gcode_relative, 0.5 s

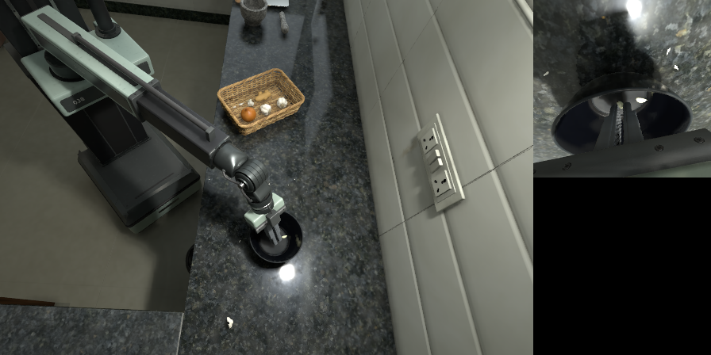R 926 130 877, 52 -2 -86, 2 100 0, 7. Camera 1015 -103 1716, -28 38 -88, 68 73 10

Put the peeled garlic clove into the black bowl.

G91 G1 X1.4 Y0.0 Z-4.4 A0.3 B2.1 C0.0 S20.8
